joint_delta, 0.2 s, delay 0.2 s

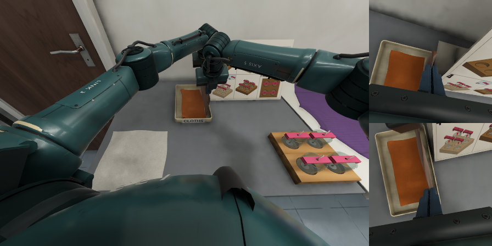R joints 97 2 -95 70 -103 77 -129, 576 59 143, 41 4 -91, 32 -94 10, 2. L joints 91 2 -86 30 69 -69 50, 736 114 144, 49 7 -87, 32 -94 10, 2. Torso joints 308. Base. Head 17 49. Camera 104 23 454, 63 19 -75, 29 -96 0

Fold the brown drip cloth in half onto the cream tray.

R499498499499499499501498 L499500500501500501501498 E499500
